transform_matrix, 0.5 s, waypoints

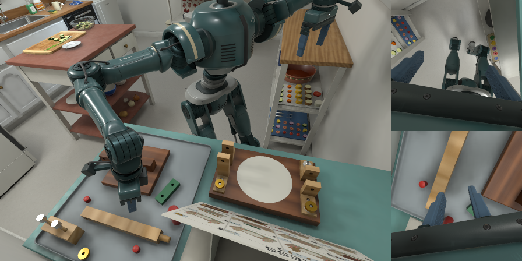R 325 -600 108, -6 -24 -97, -95 30 -2, 40. L 313 163 286, 0 0 -100, 0 -100 0, 110. Base. Camera 663 -563 613, -61 36 -70, 59 80 -10
right matrix: -0.296 -0.954 -0.056 0.325 -0.924 0.301 -0.238 -0.600 0.244 -0.019 -0.970 0.108; gripper: 0.040
left matrix: 1.000 0.001 0.000 0.313 0.001 -1.000 -0.001 0.163 0.000 0.001 -1.000 0.286; gripper: 0.110
base: 0.000 0.000 0.000

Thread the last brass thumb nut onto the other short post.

right matrix: 0.223 -0.970 0.101 0.316 -0.925 -0.243 -0.292 -0.702 0.307 -0.029 -0.951 0.088
